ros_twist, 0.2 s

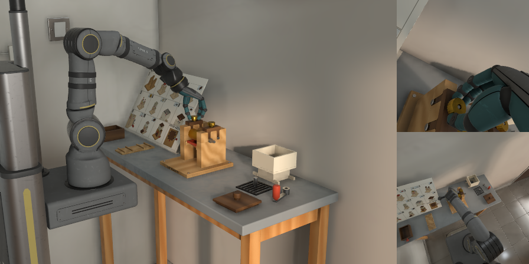R 469 29 162, -1 2 -100, 92 -39 -2, 17, tips 11 25 104, 21 54 106, 5 55 105. Base. Camera -492 -1412 610, 54 79 -28, 83 -56 -1

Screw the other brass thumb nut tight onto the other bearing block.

twist: {linear: {x: 0.005, y: 0.001, z: 0.001}, angular: {x: -0.01, y: -0.02, z: -1.95}}
gripper: {position: 0.003}
thumb: {thumb_x: 0.005, thumb_y: 0.002, thumb_z: -0.001}
index: {index_x: 0.000, index_y: -0.008, index_z: 0.001}
middle: {middle_x: 0.000, middle_y: 0.000, middle_z: 0.000}
cmd_vel: {linear: {x: 0.000, y: 0.000}, angular: {z: 0.00}}
